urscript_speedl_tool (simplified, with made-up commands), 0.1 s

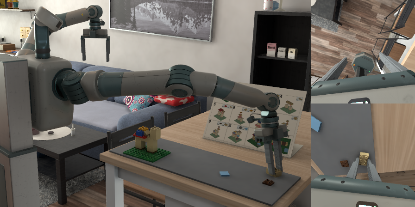R 458 627 1400, 14 97 -22, 84 0 54, 30. L -331 343 2247, 0 100 0, 98 0 -20, 128. Base. Camera 1546, 0 26 97, 100 -1 0

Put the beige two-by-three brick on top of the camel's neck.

right: speedl(in_tool([-0.003, 0.003, -0.009, 0.09, 0.04, 0.06]), a=5)
right: rq_move(255)
left: speedl(in_tool([0.000, 0.000, 0.000, 0.00, 0.00, 0.00]), a=5)
left: rq_move(0)
set_base([0.000, 0.000, 0.00])
